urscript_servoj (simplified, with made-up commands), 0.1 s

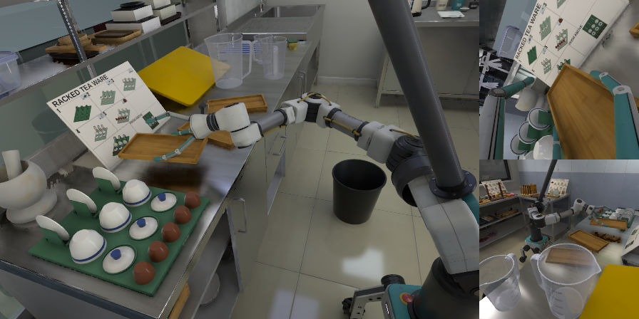R joints 125 49 -88 104 29 -61 -108, 967 -233 961, 95 -3 -31, -31 0 -95, 144, tips 0 -67 204, 76 36 202, -76 36 201. Torso joints 46. Base. Camera 513 567 1475, 18 -79 -59, -98 -16 -9
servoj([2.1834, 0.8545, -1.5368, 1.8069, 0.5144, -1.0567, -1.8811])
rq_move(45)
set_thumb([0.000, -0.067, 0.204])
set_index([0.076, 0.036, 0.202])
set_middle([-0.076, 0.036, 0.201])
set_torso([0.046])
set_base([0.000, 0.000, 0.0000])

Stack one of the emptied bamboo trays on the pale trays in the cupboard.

servoj([2.2344, 0.8802, -1.5093, 1.8996, 0.6186, -1.0345, -1.9517])
rq_move(67)
set_index([0.050, 0.029, 0.206])
set_middle([-0.049, 0.028, 0.205])
set_base([0.000, 0.000, -0.0001])
